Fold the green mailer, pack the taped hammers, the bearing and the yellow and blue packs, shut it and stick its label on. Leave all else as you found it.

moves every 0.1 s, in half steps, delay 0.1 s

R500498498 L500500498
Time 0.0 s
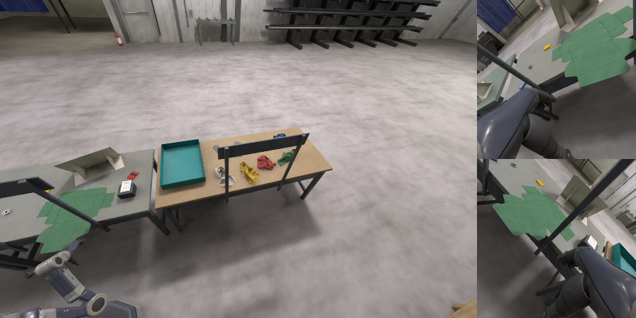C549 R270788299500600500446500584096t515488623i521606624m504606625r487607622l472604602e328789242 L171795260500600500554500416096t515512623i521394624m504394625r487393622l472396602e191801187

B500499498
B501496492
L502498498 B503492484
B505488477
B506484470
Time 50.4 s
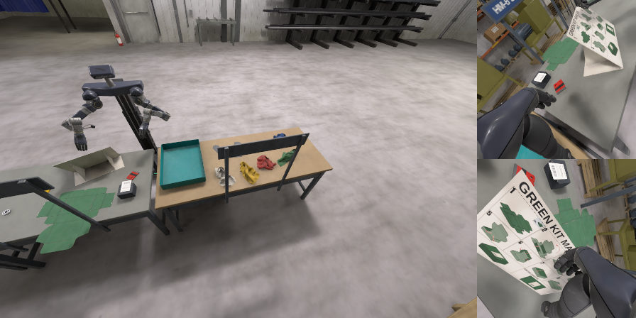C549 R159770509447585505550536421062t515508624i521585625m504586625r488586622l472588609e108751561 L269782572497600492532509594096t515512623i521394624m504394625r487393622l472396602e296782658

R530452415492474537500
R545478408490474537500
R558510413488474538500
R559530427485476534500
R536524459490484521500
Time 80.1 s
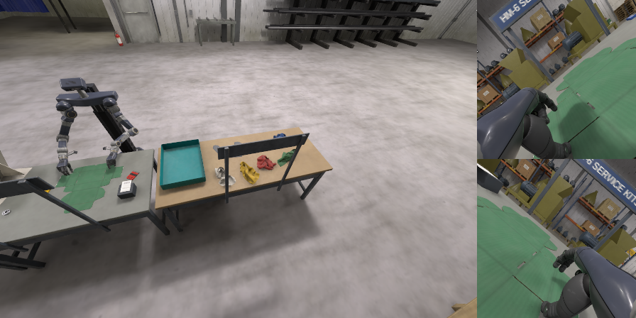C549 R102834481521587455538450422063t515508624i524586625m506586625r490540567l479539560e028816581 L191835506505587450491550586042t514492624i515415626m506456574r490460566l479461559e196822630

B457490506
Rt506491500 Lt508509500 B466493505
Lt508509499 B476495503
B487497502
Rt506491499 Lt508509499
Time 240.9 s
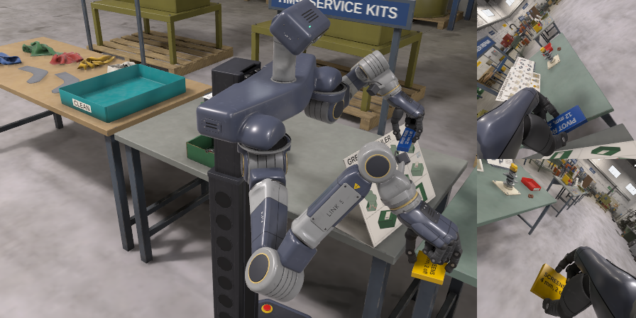C529 R596656418508600496587491451034t515513624i515578625m506545562r490543556l478542551e520666420 L627656553508600496413509549016t515475624i515434625m507455563r490458556l478458551e616633641

hold
B498500503
B493501512
B485501524
L493496506 B478502536
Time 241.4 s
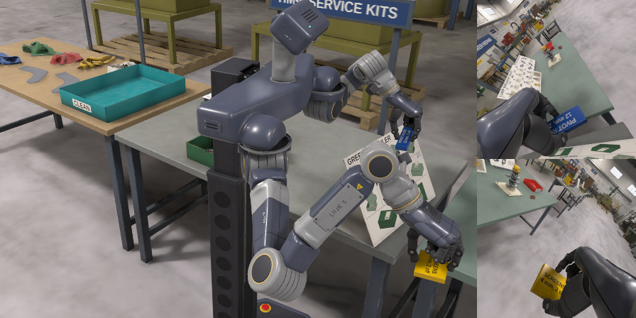C529 R599656420508600496588491453034t515513624i515578625m506545562r490543556l478542551e521666421 L626656556508600496412509547016t515475624i515434625m507455563r490458556l478458551e613633643

Lt500482496i503518495r500499500 B472502547
B467502556
B462502563
B458502569
B456502573
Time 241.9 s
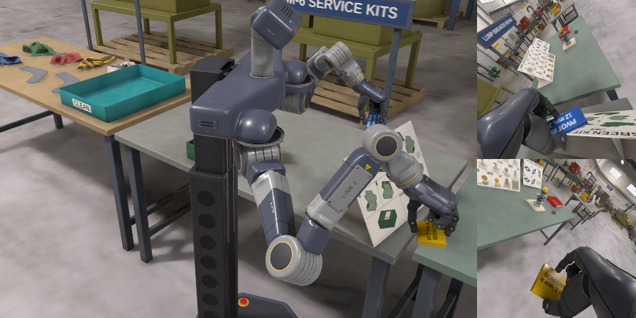C529 R606656444509600497595491470034t515513624i515578625m506545562r490543556l478542551e530666431 L609656582509600498405509531016t514475624i515434625m507455563r490457556l478458551e579633666

B455502575
B455502576
R499498497 B456502574
B458502569
B461502563
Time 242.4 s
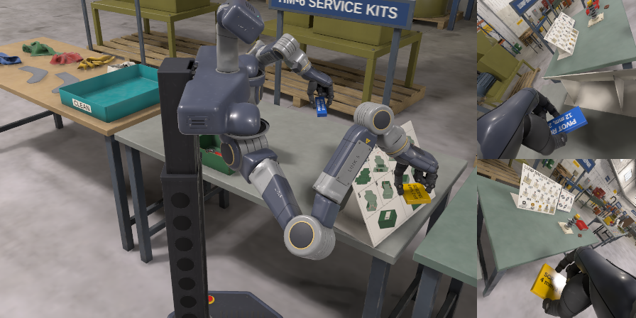C529 R610656486509600500600491501034t515513624i515578625m506545562r490543556l478542551e541666448 L569656619509600500400509500016t514475624i515434625m507455563r490457556l478458551e522633688

Lt503482495 B466502556
B472501548
L501498498 B478501537
B485501525
B493501513
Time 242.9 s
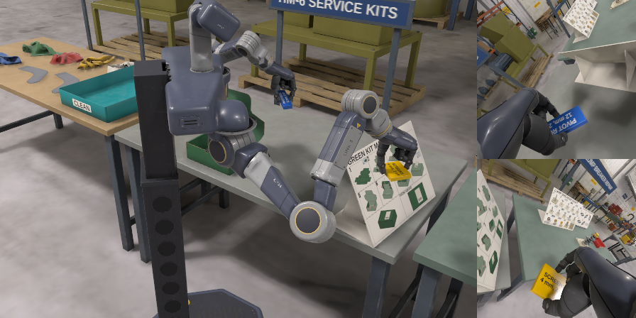C529 R606656511509600502598491519034t515513624i515578625m506545562r490543556l478542551e546666462 L542655633509600502402509482016t515475624i515434625m507455563r490457556l478458551e478633693

B497502507
B495505511
B490510523
B484516535
B479521546
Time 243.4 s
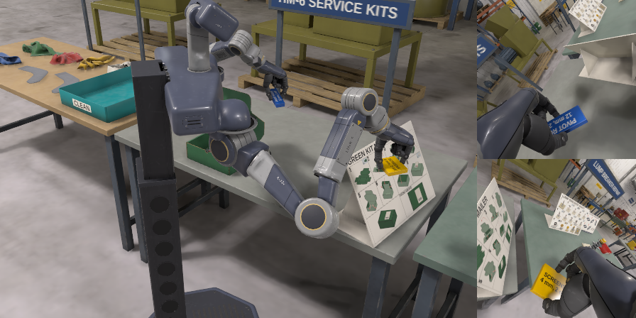C529 R606657521508600503596491525034t515513624i515578625m506545562r490543556l478542551e547666468 L534656639508600503403508475016t515475624i515434626m507455563r490457556l478458551e466633695

B475525556
B471528563
B468530569
B466532573
B465532576
